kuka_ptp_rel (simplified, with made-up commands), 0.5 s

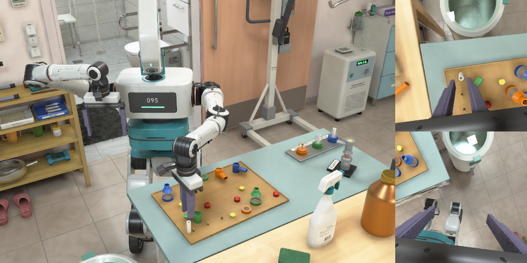R joints 133 44 -95 117 -51 98 -106, 321 -160 226, 0 0 -100, 1 -100 0, 128. L joints 96 10 -80 33 -97 101 -34, 637 179 99, 0 0 -100, -83 -55 0, 28. Torso joints 244. Base. Camera 1713 281 1030, -87 -5 -50, -5 100 -2

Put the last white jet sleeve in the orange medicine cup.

L: PTP_REL {A1 -4.14, A2 1.78, A3 -0.71, A4 3.74, A5 -0.64, A6 -3.71, A7 1.75}
